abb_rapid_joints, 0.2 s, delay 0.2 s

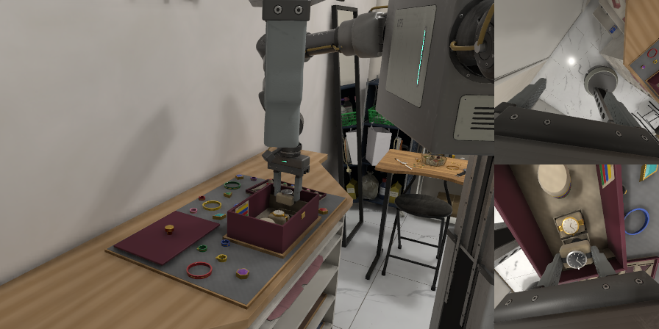R joints 82 41 -124 129 -61 -29 -65, 327 -278 90, 0 0 -100, 85 -53 0, 53. L joints -9 136 8 108 -68 41 124, 395 511 493, 0 0 -100, 0 -100 0, 110. Torso joints 875. Base. Camera 408 815 552, 3 -95 -32, -100 -4 2
T_ROB_R: MoveAbsJ [81.5,40.7,-124.2,129.3,-61.1,-29.0,-65.2], vmax, fine, tool0;
T_ROB_R: g_MoveTo 53.0;
T_ROB_L: MoveAbsJ [-9.2,135.7,7.6,108.2,-67.9,40.6,123.5], vmax, fine, tool0;
T_ROB_L: g_MoveTo 110.0;
Set_torso [875.4];
Set_base [0.0,0.0,0.0];

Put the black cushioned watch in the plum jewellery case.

T_ROB_R: MoveAbsJ [77.3,41.4,-124.2,125.6,-58.4,-31.8,-73.4], vmax, fine, tool0;
T_ROB_R: g_MoveTo 43.1;
T_ROB_L: MoveAbsJ [-9.2,135.7,7.6,108.3,-67.9,40.5,123.6], vmax, fine, tool0;
